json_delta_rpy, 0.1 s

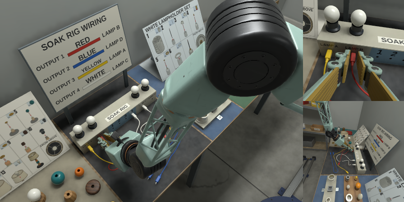R 879 469 60, 79 0 -61, 0 -100 0, 19. Base. Camera 375 679 944, 46 -44 -78, -69 -72 0

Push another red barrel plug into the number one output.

{"arm": {"position": {"x": -10.8, "y": -4.6, "z": 9.7}, "rotation": {"roll": 0.0, "pitch": 0.0, "yaw": -2.6}}}
